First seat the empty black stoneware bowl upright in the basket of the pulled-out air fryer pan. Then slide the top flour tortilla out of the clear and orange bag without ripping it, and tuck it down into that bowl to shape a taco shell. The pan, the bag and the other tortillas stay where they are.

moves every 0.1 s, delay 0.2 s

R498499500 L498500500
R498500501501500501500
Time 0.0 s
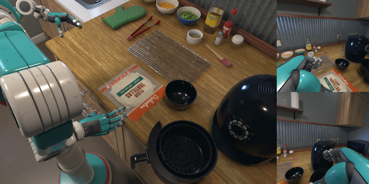C554 R479619318530554579594469485063t510492581i514569582m503570583r492570580l481569568e465559287 L437628409555558440422509438063t510508581i514431582m503430583r492430580l481431568e358623394

R497503506504498503500
R495506514509494507500
R493510524515490513500
R491513533519487518500
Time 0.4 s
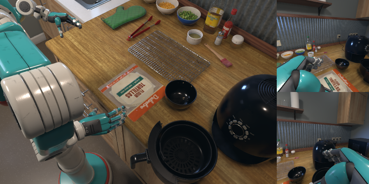C554 R478620321524550583596475487063t510492581i514569582m503570583r492570580l481569568e466561287 L436628409555558440422509438063t510508581i514431582m503430583r492430580l481431568e358623394

R488514541521483523500
R485514548522479526500
R484513553520477529500
R484512556515475530500
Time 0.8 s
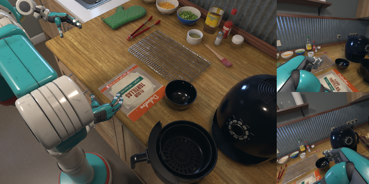C554 R473626342484518597598513513063t510492581i514569582m503570583r492570580l481569568e468571287 L437628409555559440422509438063t510508581i514431582m503430583r492430580l481431568e358623394

R486511559509475529500
R490510561503477527500
R497507563496481523500
R507504564490488518500
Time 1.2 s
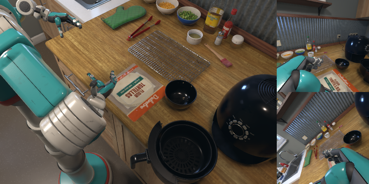C554 R468630367449492586574547548063t510492581i514569582m503570583r492570580l481569568e471586292 L437628409555559440422509438063t510508581i514431582m503430583r492430580l481431568e358623394

R519501561485498511500
R532499553481506499500
R542497537479507478500e511503528
R547494516477502453500e512491520 L498499499
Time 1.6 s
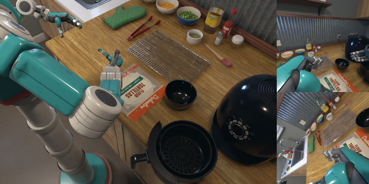C554 R477631390448502585567563539063t510492581i514569582m503570583r492570580l481569568e476596306 L437628409555558440422509438063t510508581i514431582m503430583r492430580l481431568e358622394

R552489500475496435500e510486511
R552483489471493430500e507486505
R550475483470495434500e505487502
R545469482472499443500
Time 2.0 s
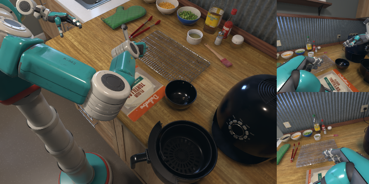C554 R503627390486575565596493529063t510492581i514569582m503570583r492570580l481569568e481591311 L436628409555558440422509438063t510508581i514431582m503430583r492430580l481431568e357622394

R538468482476502453500
R530470484480504463500
R520475487485504473500
R511482491490504483500
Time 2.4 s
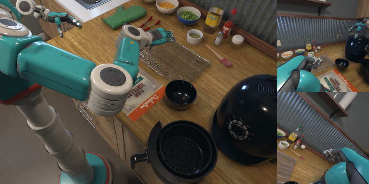C554 R520614382541585534577448537063t510492581i514569582m503570583r492570580l481569568e482587311 L437628409555558440422509438063t510508581i514431582m503430583r492430580l481431568e357622394

R504491495495502492500
R500497498
hold
hold
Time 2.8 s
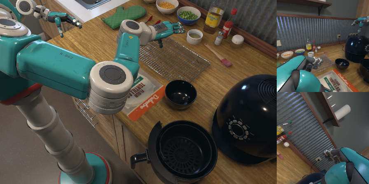C554 R523611380550582527572443539063t510492581i514569582m503570583r492570580l481569568e482585310 L437628409555558440422509438063t510508581i514431582m503430583r492430580l481431568e357622394

hold
hold
R497499500
hold
R497499499
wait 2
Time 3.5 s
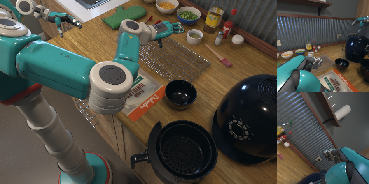C554 R522611380550582527572443539063t510492581i514569582m503570583r492570580l481569568e482585310 L437628409555558440422509438063t510508581i514431582m503430583r492430580l481431568e357622394

L504493506507502499500
L509487512514505498500
L512485514517506497500
L512485514517505497500
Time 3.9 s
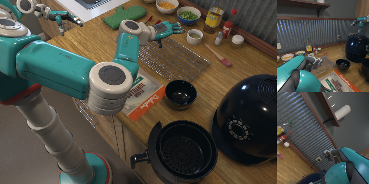C554 R522611380550582527572443539063t510492581i514569582m503570583r492570580l481569568e482585310 L439625412554563445420517442063t510508581i514431582m503430583r492430580l481431568e360622398

L511484514516505497500
L511484513516506497500
L511485513517506497500
L511485513517505498500
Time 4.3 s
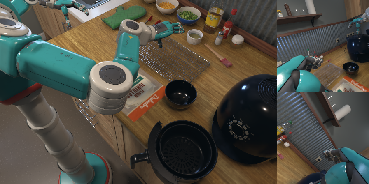C554 R522611380550582527572443539063t510492581i514569582m503570583r492570580l481569568e482585310 L445619418553573457417533455063t510508581i514431582m503430583r492430580l481431568e366621407

L511485513517505498500
L511485513517506497500
L511485513516506497500
L511485513516505497500
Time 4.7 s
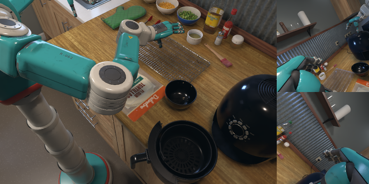C554 R522611380550582527572443539063t510492581i514569582m503570583r492570580l481569568e482585310 L450613424553580472416546472063t510508581i514431582m503430583r492430580l481431568e372618415

L511485513517505497500
L511485513517505497500
L511485513517505497500
L510486512515505498500
